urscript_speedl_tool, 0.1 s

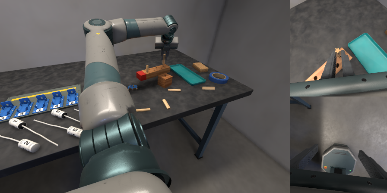R 417 284 127, 0 100 0, 31 0 -95, 128. L 127 318 860, 5 83 56, 100 -1 -6, 16. Camera 1271, 0 60 80, 100 0 0

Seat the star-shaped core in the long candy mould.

speedl(in_tool([0.000, 0.000, 0.000, 0.00, 0.00, 0.00]), a=5) # right
rq_move(0) # right
speedl(in_tool([0.000, -0.001, 0.000, 0.00, 0.00, 0.00]), a=5) # left
rq_move(255) # left
